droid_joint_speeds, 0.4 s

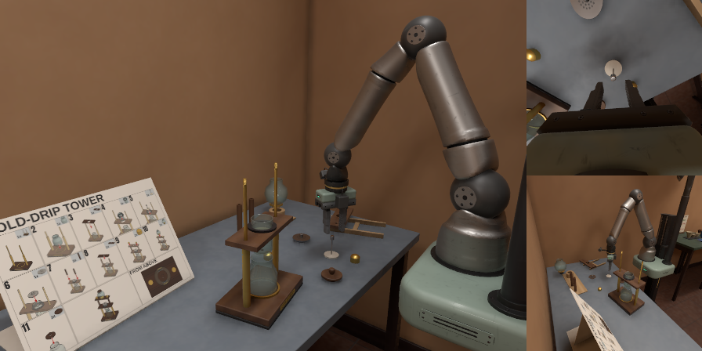R joints 20 22 18 132 -15 27 -139, 405 -25 95, -1 0 -100, -52 -86 0, 40. Torso joints 455. Base. Camera -89 929 550, 60 -75 -27, -78 -63 0

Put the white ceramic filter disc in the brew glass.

[-0.06, 0.16, -0.08, -0.03, -0.10, -0.13, 0.07, 0.64, 0.000, 0.000, 0.000, 0.000]
